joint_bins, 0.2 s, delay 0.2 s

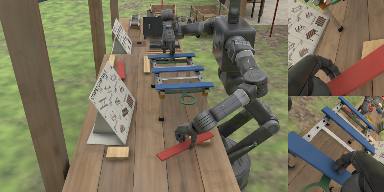R joints 66 38 -41 119 98 -97 -20, 347 -105 1033, 1 -9 -100, -9 99 -9, 58, tips 15 10 125, 23 83 125, 6 83 125, -10 40 66, -21 39 59. L joints 10 87 -21 57 135 -80 -98, 330 628 881, 1 -2 -100, -54 84 -3, 40, tips 15 -18 124, 24 -73 125, 7 -73 125, -10 -43 56, -22 -42 51. Torso joints 282. Base. Camera 507 1628 1717, 1 -86 -51, -100 0 -1

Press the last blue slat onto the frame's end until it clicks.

128 128 128 128 128 128 128 156 128 128 128 128 128 128 128 128 128 128 128 128 128 128 128 128 128 128 128 129 128 128 67 128 128 128 128 128 128 128 128 128 128 128 128 128 128 128 128 128 128 128
